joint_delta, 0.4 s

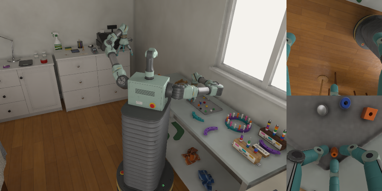R joints 78 52 -83 102 -133 109 43, 490 -295 29, 0 0 -100, -88 48 0, 24, tips 0 -20 147, 17 10 147, -17 10 147. L joints 142 42 -128 61 -111 138 -131, 498 415 398, 0 0 -100, 0 -100 0, 142, tips 0 82 147, 71 -41 147, -71 -41 147. Torso joints 318. Base. Camera -1323 -427 1044, 82 29 -49, 34 -94 2

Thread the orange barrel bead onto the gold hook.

R489500502496500488502498t500502500i498499500m502499500 B500500500
